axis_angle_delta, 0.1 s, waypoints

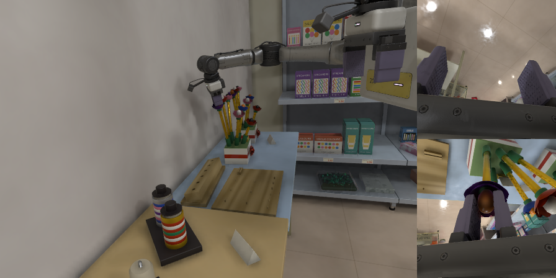R 611 -351 324, -16 -24 -96, 19 -96 20, 20. L 343 327 466, 0 0 -100, 0 -100 0, 94. Base. Camera 644 832 525, 2 -95 -30, -100 1 -9

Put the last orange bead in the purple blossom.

right position: -0.4 -0.2 -1.0; rotation: 0.74 0.26 -0.63 0.9; gripper: 1.8
left position: -0.1 0.0 0.0; rotation: 0.16 0.99 -0.04 0.1
base: 0.0 0.0 0.0
